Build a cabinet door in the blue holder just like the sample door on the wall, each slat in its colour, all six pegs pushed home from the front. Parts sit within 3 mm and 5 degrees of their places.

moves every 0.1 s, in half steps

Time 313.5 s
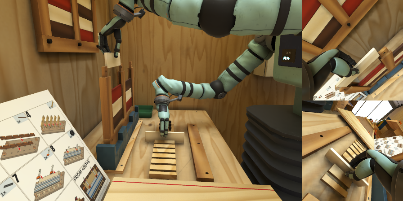C514 R514578427500600500490500400015t512525604i517553605m504553605e581542474 L470502410507600503599493488004t512469605i518452605m503453604e538480355

L503526496
L505524497
L505518497
L503520496
L502524498
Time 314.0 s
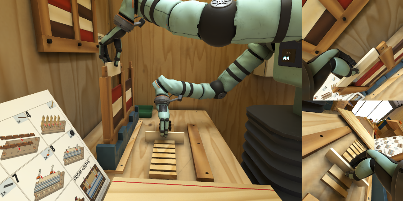C514 R514578427500600500490500400015t512525604i517553605m504553605e581543474 L469509410507600503599493488003t512469605i518452605m503453604e537485353

L504534499
L505542497
L503536496
L502524498
L505510497
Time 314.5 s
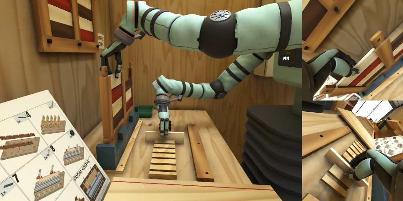C514 R514578426500600500490500400015t512525604i517553605m504553605e581543474 L470519410507600503599493488004t512469605i518452605m503453604e538491352

L505500497
hold
hold
Rt500504500i501497500m499497500
hold
Rt500504500m500496500
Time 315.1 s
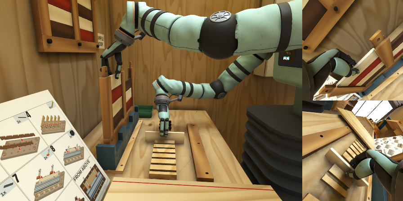C514 R514578427500600500490500400009t513528604i518550605m503550605e581543474 L470519410507600503599493488003t512469605i518452605m503453604e538492352

Rt501505500i500497500m500496499
Rt501506500i500497500m500496499
Rt501506499i500496499m500495498
Rt501509497i499495498
Rt501510497m500495498
Rt500510497
Rm501494497
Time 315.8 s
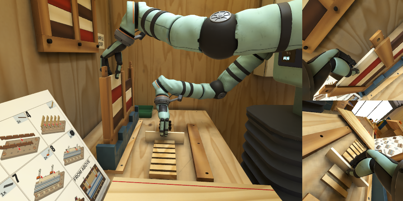C514 R514578427500600500490500400004t513531605i518548605m504548604e581543474 L470519410507600503599493488003t512469605i518452605m503453604e538492352

Rt500510497
hold
R502492498 Lt499496499i500504499m501503499
R502466498 Lt500499500i500501500m500501500
R502440498 Lt500501500i500499500m500499500
R504434499500504502500 Li500498500
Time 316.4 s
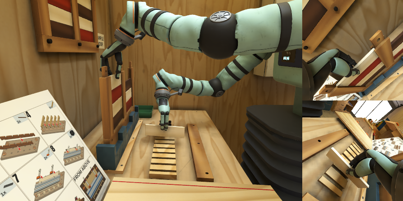C514 R514570427499600500490500401003t513531605i518548605m504547604e580540476 L470519410507600503599493488006t512471606i518452606m503452604e538492352

R504442501502512502500e498490514 L502492498t500501500i500498500m500498500
R505454507501522504500 L507466497t500502500i500497500m500497500
R505464509501532508500 L517442497504502501500t500506499i500495500m500494500
R504466511503536509500 L551460499510504504500t500511499i500490500m500489501
R502462511503536509500 L585492498515506507500t500514499i500486500m500484501e498566441
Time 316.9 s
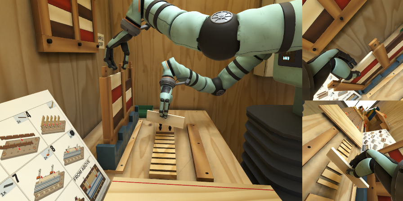C514 R515559429494600503464500407003t513531605i518548605m504547604e583540481 L477511411505600508599496486023t512478605i518443606m503443605e537492349

R498456512501534508500 L598524496515506507500t500516500i499483500m500482501e506580440
R496452513499534508500 L596546496514504502500t500513500
R493450517499536508500 L589560499512502500500m501494500
R491448519499536508500e495494505 L587566501510502500500
R488442520499536508500e489490504 L585570502511502498500i500499500
